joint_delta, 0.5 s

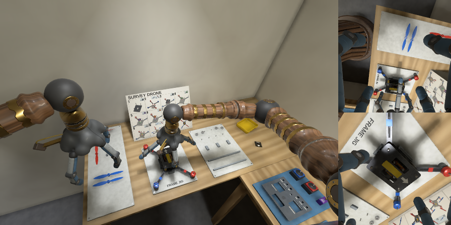R joints 33 71 -96 114 69 -92 82, 565 -28 120, 1 0 -100, 100 0 1, 134, tips 0 -77 179, 146 0 157, 0 77 179, -146 0 157. L joints 70 93 -83 134 97 -93 -58, 495 293 320, 0 0 -100, 54 84 0, 150, tips 0 85 179, 85 0 179, 0 -85 179, -85 0 179. Torso joints 431. Base. Camera 116 170 852, 68 -28 -68, -33 -94 6

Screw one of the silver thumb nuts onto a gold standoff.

R500500500500500500500562t500468501i464500522m500533500r536500521 L500500500500500500500501t500500500i500500500m500500500r500500500 B500500500
